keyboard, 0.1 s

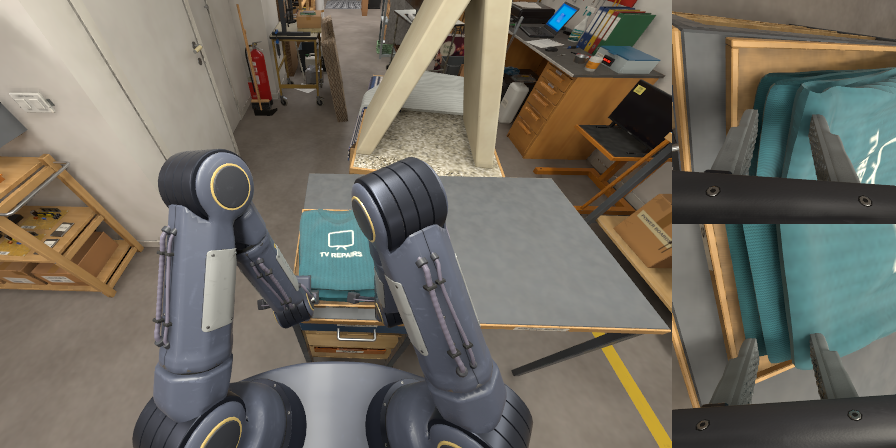R 127 715 333, 0 84 55, 0 -55 84, 40. L -90 715 334, 0 84 55, 0 -55 84, 40. Base. Head 0 50. Camera 1603, 0 77 64, 100 0 0

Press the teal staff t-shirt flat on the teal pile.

R> f1 k1 L> f1 k1
